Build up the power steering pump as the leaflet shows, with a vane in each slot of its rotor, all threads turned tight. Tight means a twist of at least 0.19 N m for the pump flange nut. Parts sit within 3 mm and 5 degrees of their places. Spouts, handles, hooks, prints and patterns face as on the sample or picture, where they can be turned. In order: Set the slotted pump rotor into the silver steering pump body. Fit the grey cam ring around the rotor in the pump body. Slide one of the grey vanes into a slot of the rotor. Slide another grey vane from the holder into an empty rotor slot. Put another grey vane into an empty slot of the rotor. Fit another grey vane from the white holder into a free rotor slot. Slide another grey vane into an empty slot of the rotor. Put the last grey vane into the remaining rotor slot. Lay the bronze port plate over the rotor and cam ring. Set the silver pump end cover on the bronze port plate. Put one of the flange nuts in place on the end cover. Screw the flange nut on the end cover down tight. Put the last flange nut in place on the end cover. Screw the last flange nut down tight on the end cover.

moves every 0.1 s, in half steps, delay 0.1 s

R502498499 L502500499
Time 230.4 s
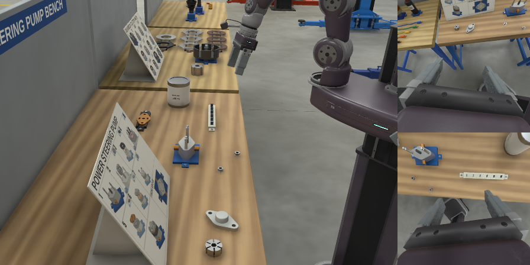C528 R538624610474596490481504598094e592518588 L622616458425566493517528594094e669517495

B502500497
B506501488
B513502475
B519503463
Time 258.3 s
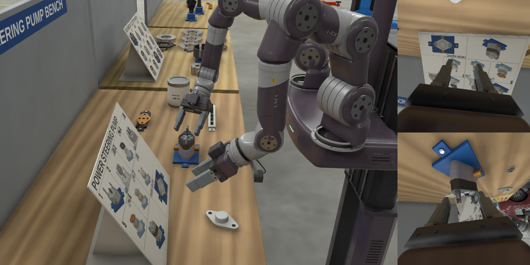C528 R494661560466564431590500456066e533557594 L499646464425564516479500402052e549540458

R514492597506560495500
R527496594506562495500
R544500588505562493500
R556504581505562493460
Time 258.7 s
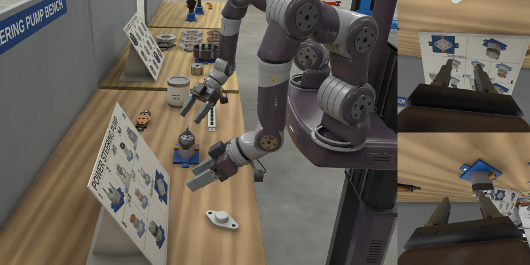C528 R498659583441568457558500419066e545551602 L499646465425564516479500402052e549540458

R563506575505560493460
R569506573504560492460
R574506572502560493485
R570512564502552493500
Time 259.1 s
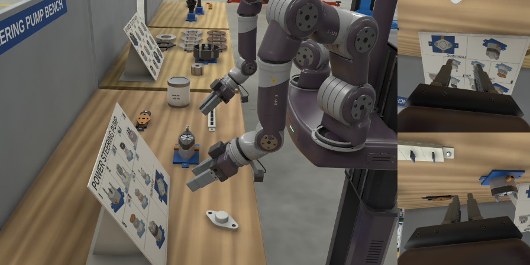C528 R510660598432572484522500403020e552549605 L499646465425564516479500402052e549541458

R552528551502530496500
R529538533500512497500
R511534517
R501522504502502499500
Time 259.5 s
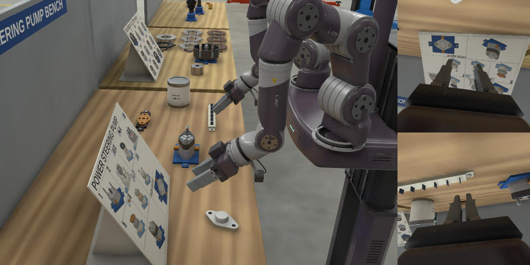C528 R521665608433574501498499400014e557554612 L499646465425564516479500402052e549541458

R499510498
hold
hold
hold
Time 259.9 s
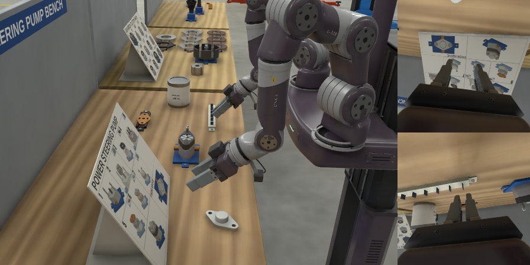C528 R521669609433574502497500400014e556557613 L499646465425564516479500402052e549540458

R497506500
R492514499
R486522499
R480526498
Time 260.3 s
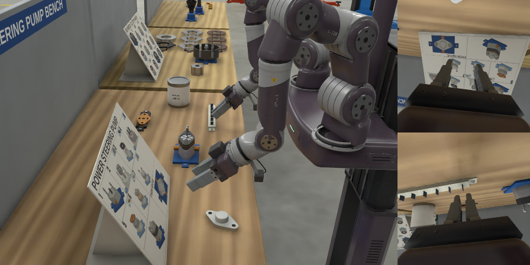C528 R520670609433574502497500400014e555559613 L499646465425564516479500402052e549540458

R483522498500502500500
R490512498
R497504500
hold
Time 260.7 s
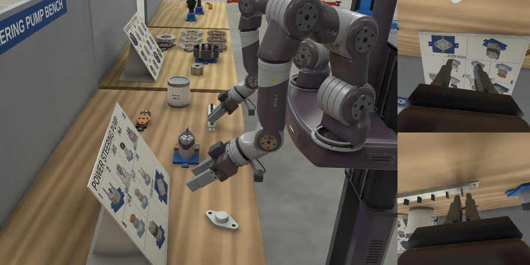C528 R516675609433574503496500400014e551563612 L499646465425564516479500402052e549540458

hold
R502498499500500500486
hold
hold
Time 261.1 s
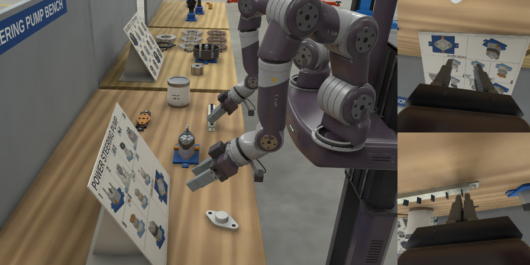C528 R516675609433575503496500400002e551564612 L499646465425564516479500402052e549541458

hold
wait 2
R502486499
R502474496
R492466478500502500500
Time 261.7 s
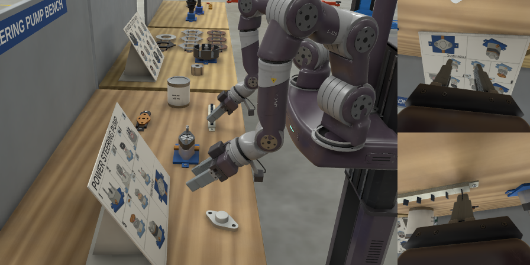C528 R516674609433575503496500400001e551562612 L499646465425564516479500402052e549541458

R479460455501508502500
R469454437500516503500
R463454427498522501500
R461454423500524500500
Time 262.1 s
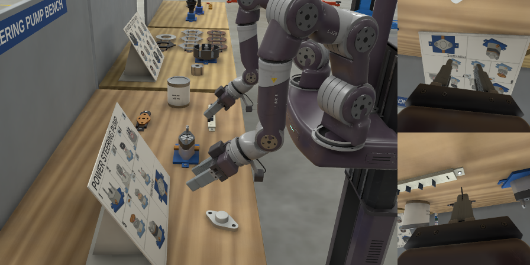C528 R512666601433574507489500401001e547554599 L499646465425564515480500402052e549541458

R461452423500526500500
R463452427498526501500
R465454425498526501500
R464456424500526500500
